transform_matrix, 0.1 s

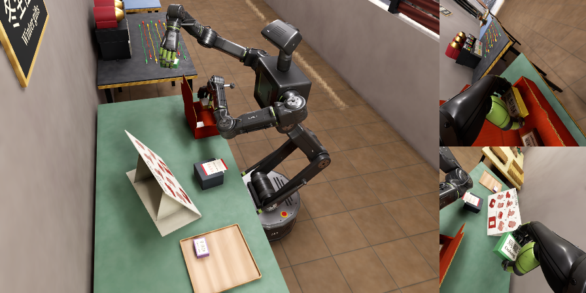R 537 -147 450, 19 -7 -98, 27 96 -1, 50, tips 16 15 125, 21 82 125, 4 79 125, -12 78 122, -27 78 109. L 338 -246 118, 21 1 -98, -4 100 0, 69, tips 15 -7 124, 20 -91 125, 4 -91 125, -12 -91 122, -28 -87 109. Base. Camera 689 1235 1198, -21 -70 -68, -97 26 3
right matrix: -0.942 0.275 0.194 0.537 0.267 0.961 -0.065 -0.147 -0.205 -0.009 -0.979 0.450; gripper: 0.050; thumb: 0.016 0.015 0.125; index: 0.021 0.082 0.125; middle: 0.004 0.079 0.125; ring: -0.012 0.078 0.122; little: -0.027 0.078 0.109
left matrix: -0.978 -0.040 0.207 0.338 -0.040 0.999 0.007 -0.246 -0.207 -0.002 -0.978 0.118; gripper: 0.069; thumb: 0.015 -0.007 0.124; index: 0.020 -0.091 0.125; middle: 0.004 -0.091 0.125; ring: -0.012 -0.091 0.122; little: -0.028 -0.087 0.109
base: 0.000 0.000 0.000

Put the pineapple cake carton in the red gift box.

right matrix: -0.942 0.275 0.194 0.536 0.267 0.961 -0.066 -0.147 -0.204 -0.011 -0.979 0.450; gripper: 0.035; thumb: 0.015 0.026 0.123; index: 0.021 0.081 0.125; middle: 0.005 0.072 0.124; ring: -0.013 0.076 0.121
left matrix: -0.978 -0.040 0.207 0.349 -0.039 0.999 0.007 -0.245 -0.207 -0.001 -0.978 0.095; gripper: 0.054; thumb: 0.015 -0.019 0.124; index: 0.020 -0.085 0.126; middle: 0.005 -0.087 0.125; ring: -0.012 -0.090 0.122
